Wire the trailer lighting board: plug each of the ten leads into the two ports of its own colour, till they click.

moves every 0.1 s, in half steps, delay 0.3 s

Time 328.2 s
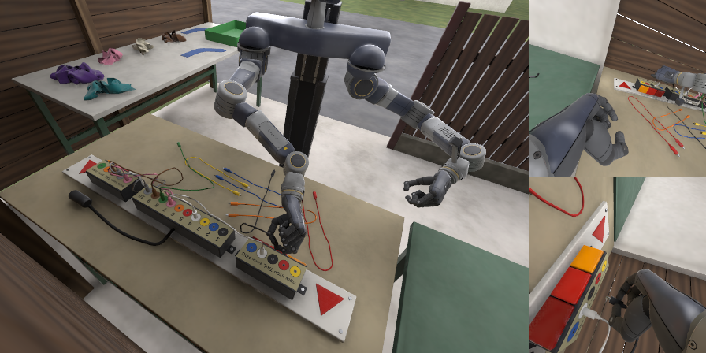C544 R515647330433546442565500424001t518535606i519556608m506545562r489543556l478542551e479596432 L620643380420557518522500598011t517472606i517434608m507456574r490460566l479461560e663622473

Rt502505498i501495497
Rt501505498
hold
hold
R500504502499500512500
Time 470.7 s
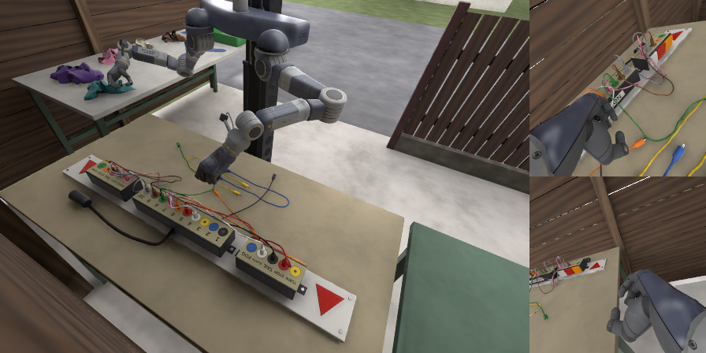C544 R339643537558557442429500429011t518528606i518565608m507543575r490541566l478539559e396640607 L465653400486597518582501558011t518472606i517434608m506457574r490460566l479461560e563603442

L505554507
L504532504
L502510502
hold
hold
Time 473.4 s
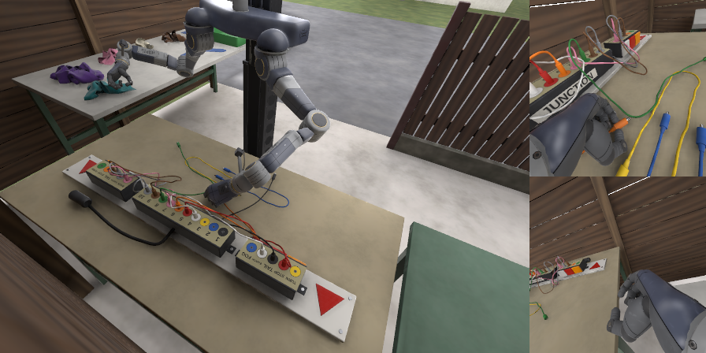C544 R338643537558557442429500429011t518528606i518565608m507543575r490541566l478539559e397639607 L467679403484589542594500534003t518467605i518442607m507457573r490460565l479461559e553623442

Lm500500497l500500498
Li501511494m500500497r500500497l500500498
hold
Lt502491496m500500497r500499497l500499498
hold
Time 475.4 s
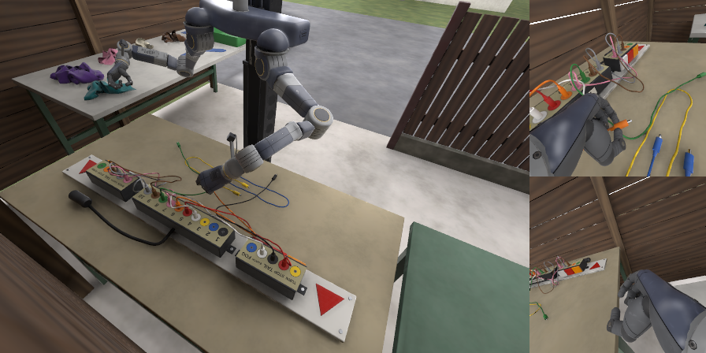C544 R339642537558557442429500429011t518528606i518565608m507543575r490541566l478539559e397639607 L459665407485589542594500535002t517465606i518443608m507455563r490457556l478458551e554616439

L423478542494502499500e453474467
L423476544484506496500
L423474544475508493500
L421476546467510490500
L421476544461514490500e409424466
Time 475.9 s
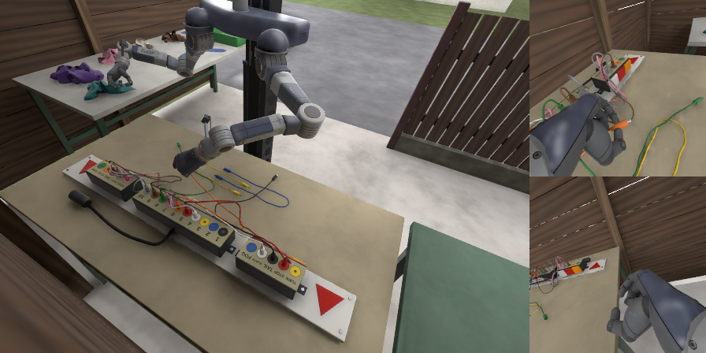C544 R338643537558557442429500429011t518528606i518565608m507543575r490541566l478539559e397639607 L438657418486590541594500534002t517465606i518443608m507455563r490457556l478458551e543610430

L421478542457516489500
L421480540453514489500
L423482540453514491500t501494498
L424482536451516493500
L424484532450516495500t501495498e387462520
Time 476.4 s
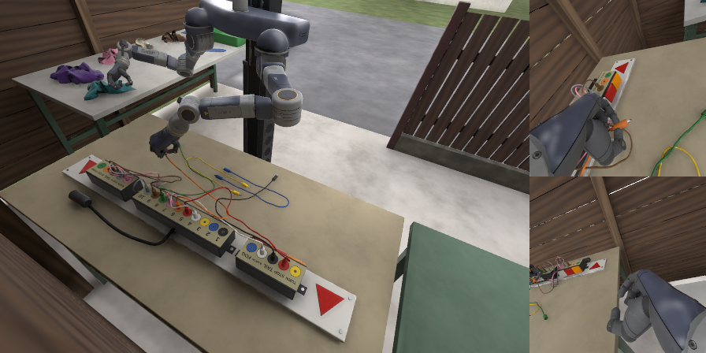C544 R338643537558557442429500429011t518528606i518565608m507543575r490541566l478539559e397639607 L416651428498599511597500523002t517466606i518443608m507455563r490457556l478458551e521593421

L424486530450516497500t501494497e388468530
L424488530448516498500e393474539
L424488530448516498500t501492496i501507496
L425488528450516501500t501491495i502508495
L423488522452516501500t501490495i502509495
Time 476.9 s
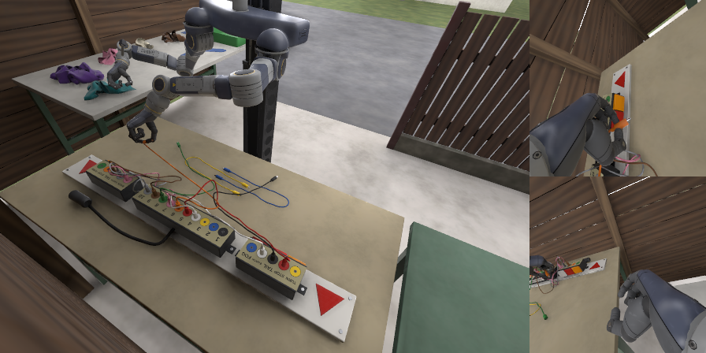C544 R338643537558557442429500429011t518528606i518565608m507543575r490541566l478539559e397639607 L395647436503594466600500509002t517466606i518443608m507455563r490457556l478458551e490581425

L432490499453516503500t501489494i502510494e433504547
L445492466455516503500t501488494i502511494e461506530
L466498438461514504500e489506509
L492504423467512505500t501491496i501508496e507508493
L505508414475508505500t500493497i498506497
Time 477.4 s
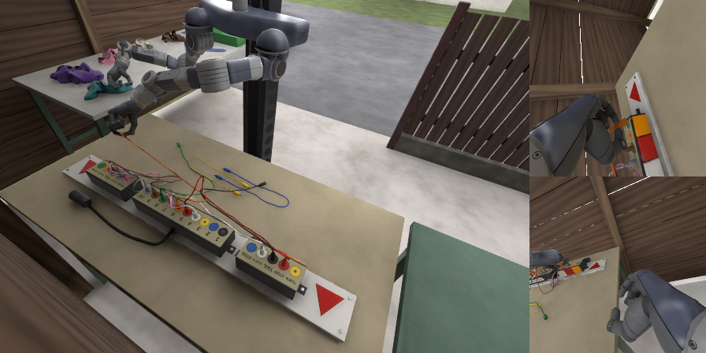C544 R338643537558557442429500429011t518528606i518565608m507543575r490541566l478539559e397639607 L373643439496568427600500494002t518466606i519444608m507455563r490457556l478458551e466579438

L508514412486504502500t501495497i498505497
L504522424494502501500
L498528445
L497524470t500495498
L499512490
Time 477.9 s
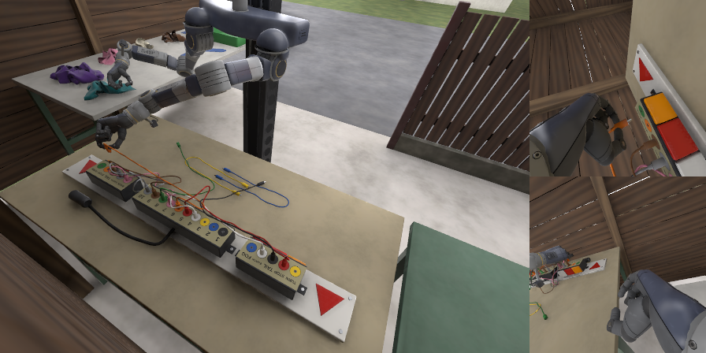C544 R338643537558557442429500429011t518528606i518565608m507543575r490541566l478539559e397639607 L369644418487546412599500485002t517465606i519443609m507455563r490457556l478458551e467582436

hold
hold
L504498500
hold
hold
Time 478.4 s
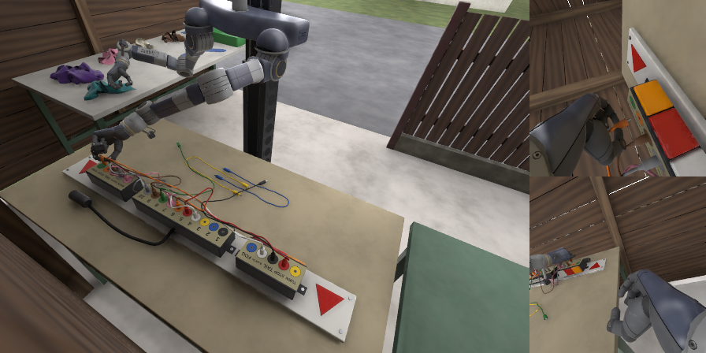C544 R338643537558557442429500429011t518528606i518565608m507543575r490541566l478539559e397639607 L368649410486545412599500484002t517466606i518443609m507455563r490457556l478458551e468587435

L504498500
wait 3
L502504502490500497500e487498511
L502508502478500496500
L502510504474500495500
L504510502476500495500e485526510
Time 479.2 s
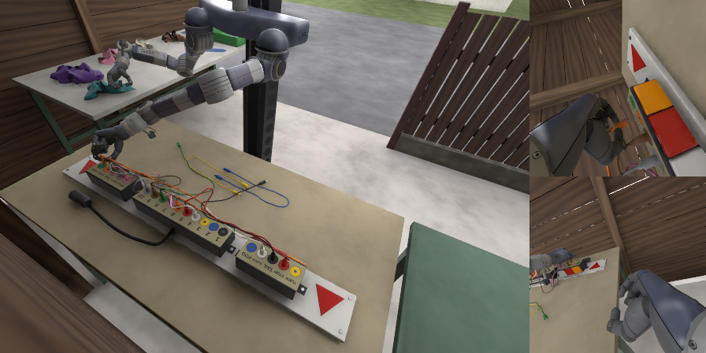C544 R338643537558557442429500429011t518528606i518565608m507543575r490541566l478539559e397639607 L368649410486545412599500485002t517466606i518443609m507455563r490457556l478458551e469587435

L504508502486500497500e493526505
L504508500e500522500
L502504498e500514500
L502506500500500500500e498512502
L502506502
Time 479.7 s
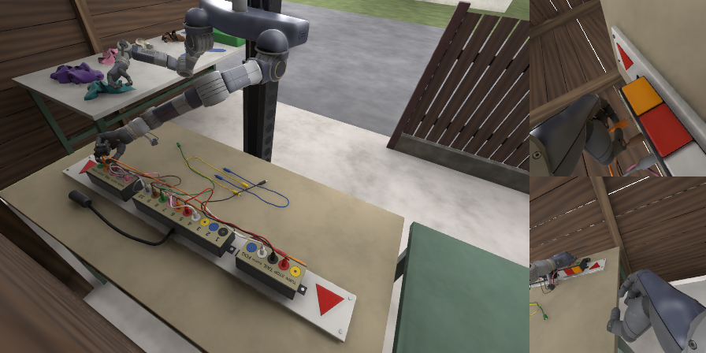C544 R338643537558557442429500429011t518528606i518565608m507543575r490541566l478539559e397640607 L368651410488529405599493485002t517466606i518443609m507455563r490457556l478458551e465591438

L504508500502500500500
L504508500512500497500
L504506498525498495500t501494497
L504506498533498495500t501493497i501507496
L504506500535498496500t502492496i502509495
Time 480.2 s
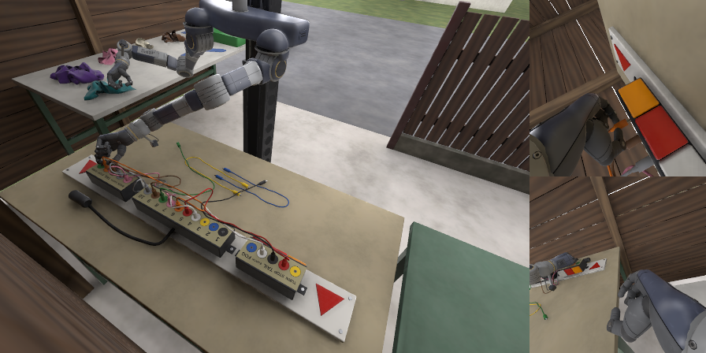C544 R338643537558557442429500429011t518528606i518565608m507543575r490541566l478539559e397640607 L368653410488531406599493485002t517465606i518443609m507455563r490457556l478458551e465593437

L504504502535498496500t502491496i502510495
L504504502531498495500t502489495i502511494
L504504502521498496500i503512493
Lt502489495e498496502
hold
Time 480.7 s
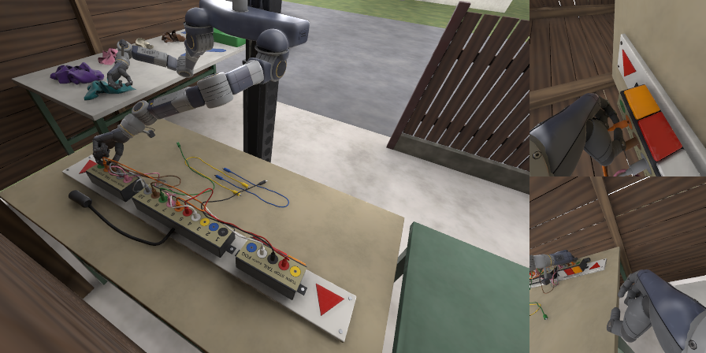C544 R338643537558557442429500429011t518528606i518565608m507543575r490541566l478539559e397640607 L368655410491556418599493485001t517465605i518443609m507455563r490457556l478458551e468590435

Lt503489494i494512492
L508502499500500500500t504486492i494514490l500501500
L508504499502500504500t505478485i495521483m500501501l501501501
L508504497501500510500t506474480i499526478
L508506497t504478484i504520484
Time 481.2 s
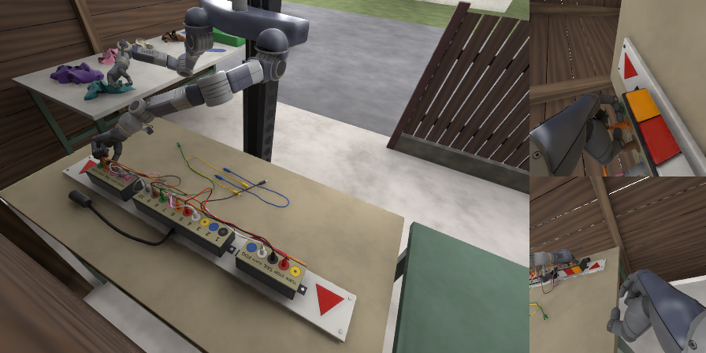C544 R338643537558557442429500429011t518528606i518565608m507543575r490541566l478539559e397639607 L368655411492562422599493485000t516464606i527443609m507455563r490457556l478458551e468589435

L504508498t504477484i504521485m500500499
L502510500t500501503i499500503m500501511r500503510l500502508
L502512498t501499500i500501500m500501510r500503509
L502512498m500500507l500501505
L502510496t500496499i500502499m500499500r499500500
